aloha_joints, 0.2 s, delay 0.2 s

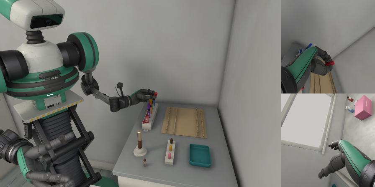R joints 0 10 0 125 32 -35 93, 535 -148 302, 59 79 17, 79 -53 -30, 96, tips 15 -12 123, 21 106 124, 4 106 125, -13 107 122, -28 104 102. L joints -30 12 -3 130 101 84 -10, 315 425 185, 80 59 -7, 59 -81 -3, 10, tips 14 -34 124, 24 -59 126, 6 -60 125, -10 -43 56, -22 -41 51. Torso joints 312. Base. Camera 896 -253 610, -65 64 -42, 72 70 -4
[-0.522, 0.206, -0.055, 2.277, 1.761, 1.460, -0.182, 0.11, 0.014, -0.034, 0.124, 0.024, -0.059, 0.126, 0.006, -0.060, 0.125, -0.010, -0.043, 0.056, -0.022, -0.041, 0.051, 0.006, 0.174, -0.004, 2.179, 0.552, -0.618, 1.630, 1.00, 0.015, -0.012, 0.123, 0.021, 0.106, 0.124, 0.004, 0.106, 0.125, -0.013, 0.107, 0.122, -0.028, 0.104, 0.102, 0.312, 0.000, 0.000, 0.000]

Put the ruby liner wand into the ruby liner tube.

[-0.570, 0.225, -0.195, 2.131, 1.489, 1.508, 0.270, 0.00, 0.017, -0.052, 0.118, 0.022, -0.049, 0.123, 0.006, -0.053, 0.122, -0.011, -0.042, 0.056, -0.021, -0.041, 0.051, 0.005, 0.174, -0.004, 2.179, 0.552, -0.617, 1.629, 1.00, 0.015, -0.012, 0.123, 0.021, 0.106, 0.124, 0.004, 0.106, 0.125, -0.013, 0.107, 0.122, -0.028, 0.104, 0.102, 0.312, 0.000, 0.000, 0.000]
